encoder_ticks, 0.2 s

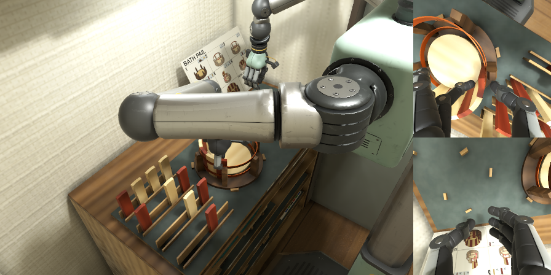R joints 98 39 -118 91 -67 5 53, 562 -261 199, 0 0 -100, 3 100 0, 24, tips 0 -22 145, 23 20 146, 0 20 146, -23 20 146. L joints 85 36 -114 115 -59 -16 102, 433 122 137, 6 -13 -99, -46 88 -14, 28, tips 0 24 145, 23 -95 136, 0 -21 147, -23 -93 137. Torso joints 929. Base. Camera -62 683 951, 51 -52 -68, -74 -67 -5
3159,2491,709,3080,1288,2110,2652,24,0,-22,145,23,20,146,0,20,146,-23,20,146,3019,2460,754,3353,1379,1866,3207,28,0,24,145,23,-95,136,0,-21,147,-23,-93,137,929,0,0,2048

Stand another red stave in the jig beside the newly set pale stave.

3159,2491,709,3081,1288,2109,2652,24,0,-22,145,23,20,146,0,20,146,-23,20,146,3048,2479,768,3375,1356,1894,3193,30,0,25,145,23,-101,130,0,-22,146,-23,-102,130,929,0,0,2048
